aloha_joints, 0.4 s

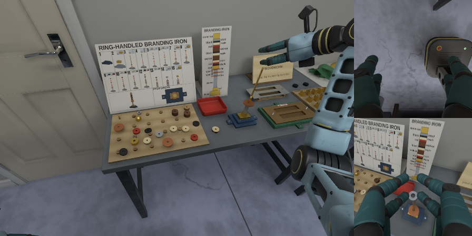R joints 44 32 22 101 52 -101 69, 569 -404 1081, 79 30 -53, 36 -93 0, 12, tips 19 -14 131, 19 14 131, -19 15 131, -19 -15 131. L joints 85 114 -105 143 -105 76 -59, 251 369 789, 0 0 -100, 0 -100 0, 112, tips 19 66 131, 19 -66 131, -19 -66 131, -19 66 131. Torso joints 600. Base. Head -12 45. Camera 132 -17 1302, 69 -15 -71, -21 -98 0
[1.477, 1.988, -1.837, 2.504, -1.834, 1.332, -1.028, 1.00, 0.019, 0.066, 0.131, 0.019, -0.066, 0.131, -0.019, -0.066, 0.131, -0.019, 0.066, 0.131, 0.766, 0.555, 0.378, 1.756, 0.903, -1.771, 1.205, 0.10, 0.019, -0.014, 0.131, 0.019, 0.014, 0.131, -0.019, 0.015, 0.131, -0.019, -0.015, 0.131, 0.600, 0.000, 0.000, 0.000, -0.208, 0.784]

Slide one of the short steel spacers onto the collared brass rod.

[1.477, 1.987, -1.838, 2.503, -1.835, 1.332, -1.028, 1.00, 0.019, 0.066, 0.131, 0.019, -0.066, 0.131, -0.019, -0.066, 0.131, -0.019, 0.066, 0.131, 0.737, 0.553, 0.395, 1.761, 0.904, -1.760, 1.189, 0.11, 0.019, -0.014, 0.131, 0.019, 0.014, 0.131, -0.019, 0.008, 0.129, -0.019, -0.007, 0.129, 0.600, 0.000, 0.000, 0.000, -0.207, 0.784]
